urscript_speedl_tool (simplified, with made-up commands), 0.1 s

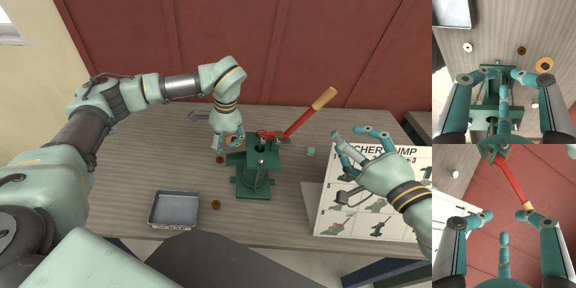R 300 359 336, -23 12 97, -3 -99 11, 46, tips 0 -31 147, 27 16 147, -27 16 147. L 25 500 446, 0 100 1, -49 0 87, 29, tips 0 22 146, 19 -11 146, -20 -11 146. Base. Head 26 48. Camera 674, 0 75 67, 100 0 0

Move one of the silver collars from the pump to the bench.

right: speedl(in_tool([0.000, 0.000, 0.000, 0.00, 0.00, 0.00]), a=5)
right: rq_move(172)
right: set_thumb([0.000, 0.000, 0.000])
right: set_index([0.000, 0.000, 0.000])
right: set_middle([0.000, 0.000, 0.000])
left: speedl(in_tool([0.063, -0.175, -0.108, 0.00, 0.00, -0.40]), a=5)
left: rq_move(200)
left: set_thumb([0.000, 0.036, 0.017])
left: set_index([0.042, -0.025, 0.022])
left: set_middle([-0.037, -0.021, 0.022])
set_base([0.000, 0.000, 0.00])
set_head([0.00, 0.00])
